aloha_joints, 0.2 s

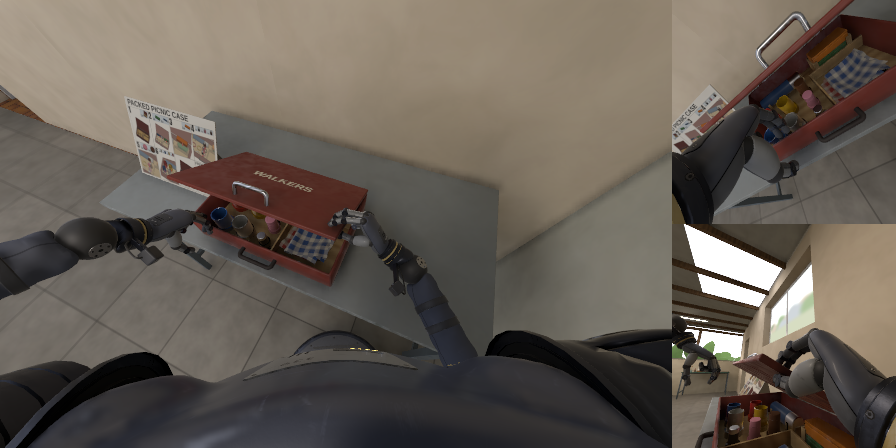R joints -14 11 -13 106 128 -43 -84, 413 -15 243, 32 92 -22, 51 3 86, 9, tips 15 34 124, 24 57 125, 7 57 125, -10 43 56, -22 42 51. L joints 108 91 -137 122 62 -27 17, 419 349 197, 4 -3 -100, -90 44 -5, 46, tips 15 -16 124, 24 -78 125, 6 -78 125, -10 -40 66, -21 -39 60. Torso joints 830. Base. Head -3 58. Camera 119 -2 726, 53 -3 -85, -5 -100 0
[1.883, 1.591, -2.389, 2.126, 1.084, -0.465, 0.289, 0.48, 0.015, -0.016, 0.124, 0.024, -0.078, 0.125, 0.006, -0.078, 0.125, -0.010, -0.040, 0.066, -0.021, -0.039, 0.060, -0.244, 0.190, -0.224, 1.852, 2.228, -0.743, -1.469, 0.09, 0.015, 0.034, 0.124, 0.024, 0.057, 0.125, 0.007, 0.057, 0.125, -0.010, 0.043, 0.056, -0.022, 0.042, 0.051, 0.830, 0.000, 0.000, 0.000, -0.053, 1.013]

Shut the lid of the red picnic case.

[1.883, 1.590, -2.389, 2.128, 1.078, -0.466, 0.296, 0.48, 0.015, -0.016, 0.124, 0.024, -0.077, 0.125, 0.006, -0.078, 0.125, -0.010, -0.040, 0.066, -0.021, -0.039, 0.059, -0.248, 0.172, -0.216, 1.791, 2.252, -0.826, -1.589, 0.00, 0.016, 0.045, 0.121, 0.023, 0.052, 0.123, 0.006, 0.053, 0.123, -0.010, 0.043, 0.056, -0.021, 0.042, 0.051, 0.830, 0.000, 0.000, 0.000, -0.053, 1.011]
